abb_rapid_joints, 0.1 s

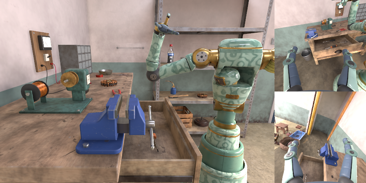R joints 21 63 59 129 -84 82 -102, 292 -319 1235, 93 36 -10, 37 -85 39, 83, tips 0 -50 96, 0 49 97. L joints 47 33 11 125 -72 88 -111, 331 123 1152, 21 -96 -21, -97 -18 -17, 83, tips 0 50 96, 0 -49 97. Torso joints 338. Camera 992 -191 1162, -90 -33 -27, -34 94 0
T_ROB_R: MoveAbsJ [20.8,63.2,59.3,129.2,-84.2,81.7,-101.8], vmax, fine, tool0;
T_ROB_R: g_MoveTo 83.2;
T_ROB_R: Set_thumb [0.0,-49.5,96.4];
T_ROB_R: Set_index [0.0,49.0,96.9];
T_ROB_L: MoveAbsJ [47.0,33.0,10.9,125.2,-71.6,88.4,-110.6], vmax, fine, tool0;
T_ROB_L: g_MoveTo 83.2;
T_ROB_L: Set_thumb [0.0,49.7,96.4];
T_ROB_L: Set_index [0.0,-49.4,96.7];
Set_torso [337.5];

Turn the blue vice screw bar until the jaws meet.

T_ROB_R: MoveAbsJ [17.6,62.7,50.8,131.8,-95.8,74.4,-97.3], vmax, fine, tool0;
